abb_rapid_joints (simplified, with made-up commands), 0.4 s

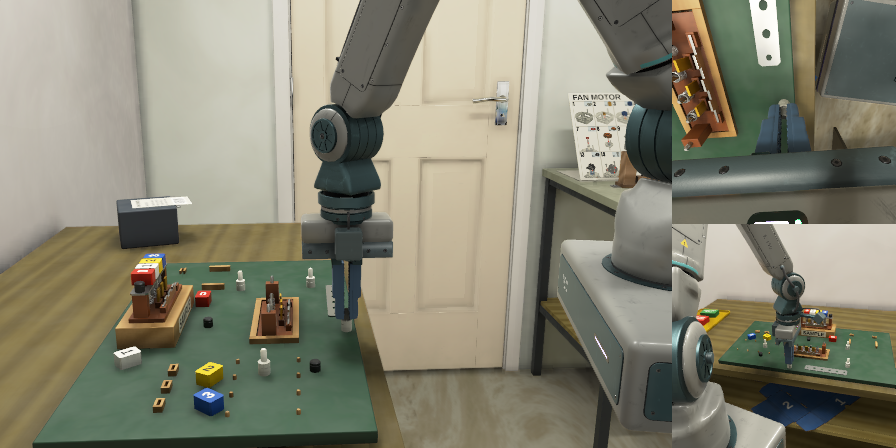R joints -29 35 -32 127 41 28 42, 453 10 45, 0 0 -100, -98 -21 0, 6. Torso joints 521. Base. Camera 347 778 354, 15 -96 -25, -99 -15 0
MoveAbsJ [-28.8,35.2,-32.3,127.2,41.1,28.3,41.7], v10, fine, tool0;
g_MoveTo 5.9;
Set_torso [521.0];
Set_base [0.0,0.0,0.0];

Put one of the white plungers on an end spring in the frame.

MoveAbsJ [-31.5,34.6,-35.7,123.3,37.6,33.3,45.9], v80, fine, tool0;
g_MoveTo 6.4;
